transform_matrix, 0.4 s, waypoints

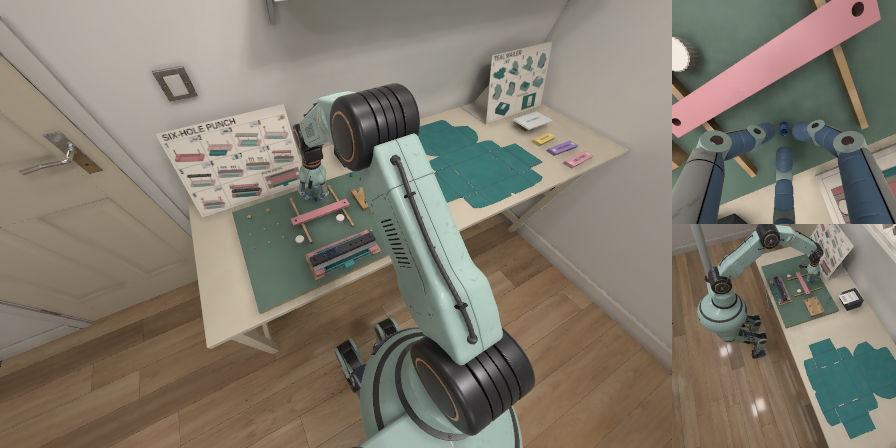R 577 3 837, 1 1 -100, 87 50 1, 21, tips 0 -19 146, 16 9 146, -16 9 147. Base. Head -26 56. Camera 38 179 1469, 51 -25 -83, -44 -90 0
matrix: -0.498 0.867 0.006 0.577 0.867 0.498 0.008 0.003 0.004 0.009 -1.000 0.837; gripper: 0.021; thumb: 0.000 -0.019 0.146; index: 0.016 0.009 0.146; middle: -0.016 0.009 0.147
base: 0.000 0.000 0.000
head: -0.453 0.974

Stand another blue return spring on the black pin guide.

matrix: -0.495 0.869 0.008 0.579 0.869 0.495 0.004 0.003 0.000 0.009 -1.000 0.817; gripper: 0.022; thumb: 0.000 -0.019 0.147; index: 0.016 0.009 0.147
base: 0.000 -0.001 0.001
